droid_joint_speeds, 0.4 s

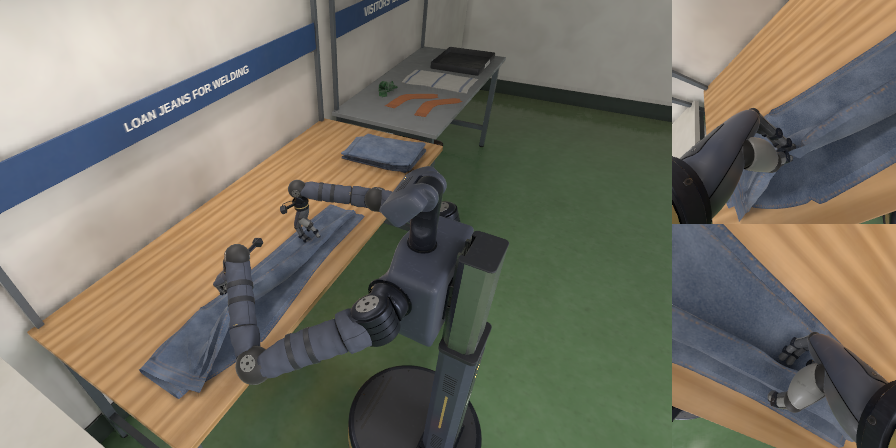R joints 71 24 -61 55 67 -103 26, 588 -207 42, -71 0 -71, 71 0 -71, 51, tips 15 14 125, 23 79 125, 6 79 125, -10 40 66, -21 39 60. L joints 65 44 -49 100 57 -97 42, 571 232 138, -21 0 -98, -98 0 21, 0, tips 12 -39 125, 25 -48 125, 7 -53 126, -10 -43 56, -22 -42 51. Torso joints 622. Base. Camera -240 824 1184, 44 -64 -63, -84 -54 -4

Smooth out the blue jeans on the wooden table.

[-0.05, 0.07, 0.02, 0.17, 0.01, -0.02, 0.08, 0.47, 0.000, 0.000, 0.000, 0.000, 0.000, 0.000, 0.000, -0.001, 0.002, 0.000, 0.000, 0.000, 0.000, 0.000, 0.000, 0.00, 0.00, 0.00, 0.00, 0.00, 0.00, 0.00, 1.00, 0.000, 0.000, 0.000, 0.000, 0.000, 0.000, 0.000, 0.000, 0.000, 0.000, 0.000, 0.000, 0.000, 0.000, 0.000, 0.000, 0.000, 0.000, 0.000]
